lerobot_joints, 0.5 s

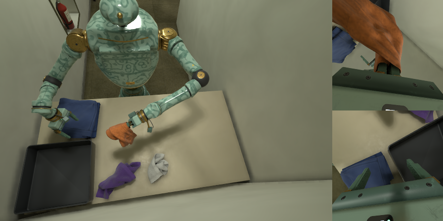R joints 28 43 -4 109 116 -138 1, 447 -337 241, 19 28 -94, 96 -27 11, 101. L joints 94 32 -105 101 17 0 -174, 521 -57 353, 34 -90 -26, 49 -7 87, 6. Torso joints 410. Base. Camera 807 67 1186, -40 14 -90, 13 99 10
{"right_j1.pos": 27.7, "right_j2.pos": 42.8, "right_j3.pos": -3.8, "right_j4.pos": 108.9, "right_j5.pos": 115.6, "right_j6.pos": -137.6, "right_j7.pos": 1.1, "right_grip.pos": 92, "left_j1.pos": 94.3, "left_j2.pos": 31.6, "left_j3.pos": -105.5, "left_j4.pos": 100.8, "left_j5.pos": 16.9, "left_j6.pos": -0.3, "left_j7.pos": -173.7, "left_grip.pos": 6, "t1.pos": 410.4, "forward.pos": 0.0, "left.pos": 0.0, "turn_left.pos": 0.0}

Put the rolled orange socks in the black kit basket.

{"right_j1.pos": 27.7, "right_j2.pos": 42.8, "right_j3.pos": -3.8, "right_j4.pos": 109.0, "right_j5.pos": 115.6, "right_j6.pos": -137.6, "right_j7.pos": 1.1, "right_grip.pos": 92, "left_j1.pos": 95.1, "left_j2.pos": 31.1, "left_j3.pos": -106.9, "left_j4.pos": 100.8, "left_j5.pos": -2.3, "left_j6.pos": -0.9, "left_j7.pos": -173.8, "left_grip.pos": 4, "t1.pos": 410.3, "forward.pos": 0.1, "left.pos": 0.0, "turn_left.pos": 0.0}
